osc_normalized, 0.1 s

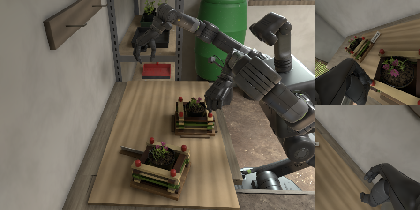R 661 -134 256, 0 0 -100, 97 25 0, 35, tips 15 22 125, 24 72 126, 6 72 126, -10 40 66, -22 39 59. L 384 101 129, 2 0 -100, -71 -71 -1, 0, tips 21 -44 80, 18 -45 124, 6 -44 74, -10 -40 66, -22 -39 60. Base. Camera 564 981 709, 4 -85 -53, -100 -3 -2

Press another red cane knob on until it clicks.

[0.000, 0.000, 0.000, 0.000, 0.000, 0.000, 0.27, 0.000, 0.000, 0.000, 0.000, 0.000, 0.000, 0.000, 0.000, 0.000, 0.000, 0.000, 0.000, 0.000, 0.000, 0.000, 0.002, 0.001, 0.052, 0.000, 0.000, 0.000, 1.00, 0.000, 0.000, 0.000, 0.000, 0.000, 0.000, 0.000, 0.000, 0.000, 0.000, 0.000, 0.000, 0.000, 0.000, 0.000, 0.000, 0.000, 0.000]
